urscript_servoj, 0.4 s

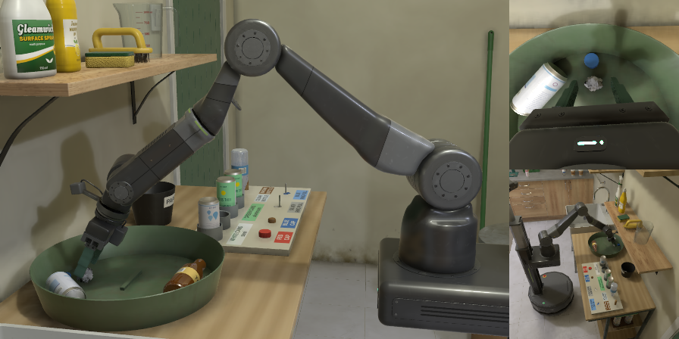R joints -12 63 65 -6 24 10, 782 73 44, 46 5 -88, 10 -99 0, 62. Torso joints 458. Base. Camera 189 1131 538, 20 -95 -24, -98 -21 -1
servoj([-0.2032, 1.0969, 1.1391, -0.1024, 0.4222, 0.1830])
rq_move(111)
set_torso([0.458])
set_base([0.000, 0.000, 0.0000])

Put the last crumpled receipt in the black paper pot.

servoj([-0.2026, 1.1393, 1.1200, -0.1171, 0.3979, 0.1996])
set_base([0.000, 0.000, -0.0003])
